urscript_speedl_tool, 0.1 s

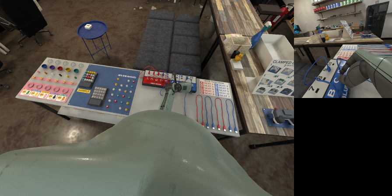R 318 842 584, 12 74 66, 98 -1 -18, 0, tips 20 46 148, 23 66 149, 8 53 78, -13 50 69. Base. Camera 921, 0 88 47, 100 0 0

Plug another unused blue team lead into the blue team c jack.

speedl(in_tool([-0.029, 0.003, 0.015, 0.00, 0.00, 0.00]), a=5)
rq_move(255)
set_thumb([-0.004, -0.034, 0.012])
set_index([-0.010, 0.028, 0.013])
set_middle([0.000, 0.000, 0.000])
set_ring([0.000, 0.000, 0.000])
set_base([0.000, 0.000, 0.00])
